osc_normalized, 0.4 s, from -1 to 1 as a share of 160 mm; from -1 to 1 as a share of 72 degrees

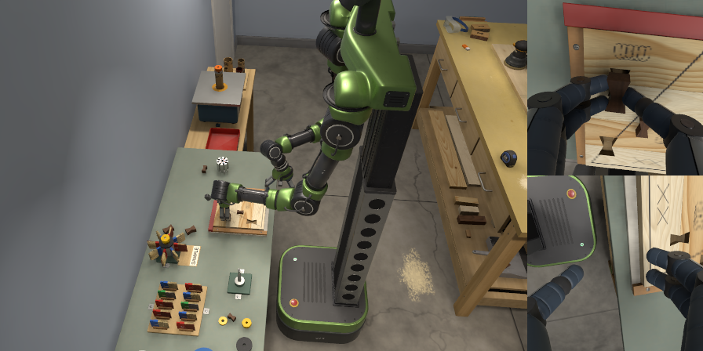R 269 -55 94, 15 13 -98, 99 -2 15, 62, tips 0 -41 146, 12 38 146, -12 38 146. L 484 66 64, 0 5 -100, -1 -100 -5, 10, tips 0 14 145, 12 -13 146, -12 -13 146. Base. Camera 252 1235 1575, 4 -68 -73, -100 -7 1

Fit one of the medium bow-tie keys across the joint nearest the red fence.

[0.000, 0.000, 0.000, 0.000, 0.000, 0.000, 0.01, 0.000, 0.000, 0.000, 0.000, 0.000, 0.000, 0.000, 0.000, 0.000, -0.001, 0.000, -0.035, 0.007, 0.001, -0.001, 1.00, 0.000, 0.000, 0.000, 0.000, 0.000, 0.000, 0.000, 0.000, 0.000, 0.000, 0.000, 0.000]
